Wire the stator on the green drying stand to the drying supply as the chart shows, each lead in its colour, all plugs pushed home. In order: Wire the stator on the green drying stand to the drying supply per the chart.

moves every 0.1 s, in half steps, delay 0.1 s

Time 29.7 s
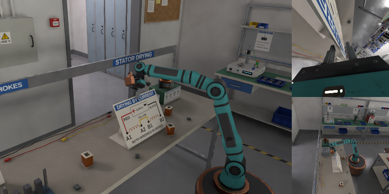C523 R491671636489569429566451442034

R504498499
R503496500500498500495
hold
hold
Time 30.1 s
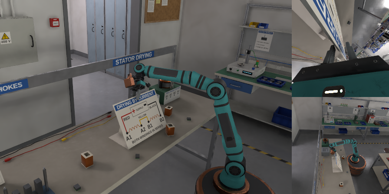C523 R491672636490570429565451442030

hold
R504496499500500500470
hold
hold
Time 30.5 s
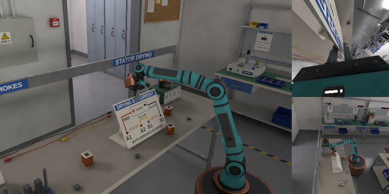C523 R491672636490570429565450443008

R503498500
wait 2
R507476496501500504500
R512454492502500506500
R516430488504500507500
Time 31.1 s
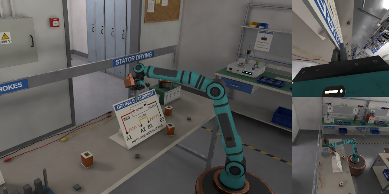C523 R491672636490570429565450443003

R518422487505500506500
R516422488505500506500
R519420489505502506500
R528416489505502506500
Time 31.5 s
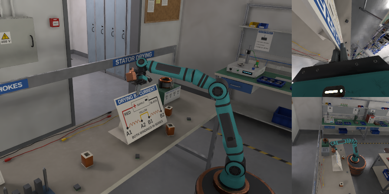C523 R494660634487572431567455441003

R541416496504506507500
R570428515504512507500
R600446536503518506500
R627468557503524503500
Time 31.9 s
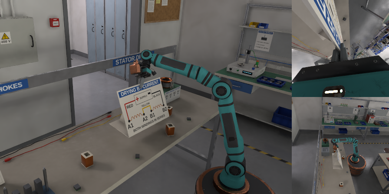C523 R500646633482573434567460438003

R638484566503528500500
R642494574501530499500
R645496574500530497500
R642498577498530499500
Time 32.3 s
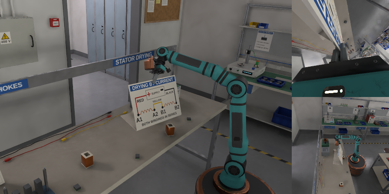C523 R522643644471574439557462427003

R642498580500532500500
R640498586500532500500
R638496590501532498500
R634498594501532498500
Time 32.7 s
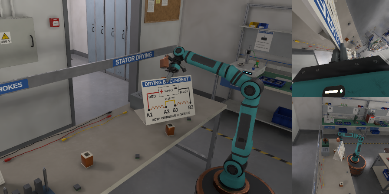C523 R547643658459573445541462417003

R631498595501532498500
R629498599500532500500
R627496602500532500500
R624498608500534500500
